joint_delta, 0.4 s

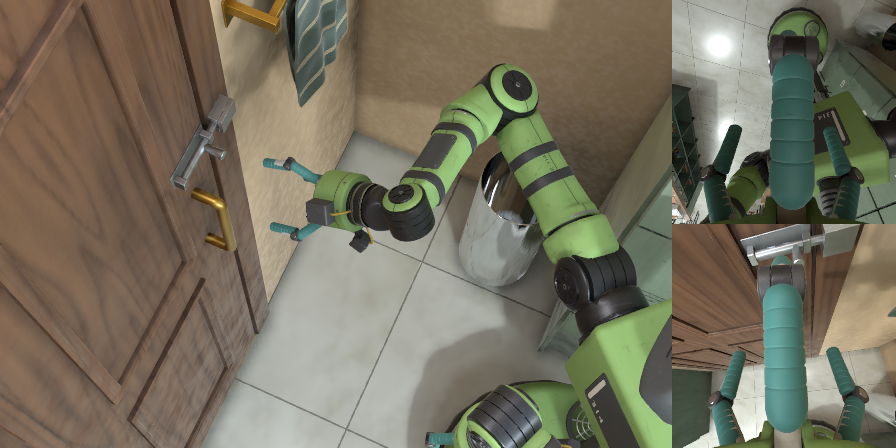R joints 16 93 8 128 -132 94 -127, 451 -504 1340, 62 -61 -50, -54 -79 29, 102. L joints 149 5 -103 72 148 -103 67, 348 -27 1453, 0 0 -100, 0 -100 0, 102. Torso joints 879. Camera 598 113 2894, -12 -32 -94, -94 35 0

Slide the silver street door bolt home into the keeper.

R505493499503497507496500 L501501500502500501501500
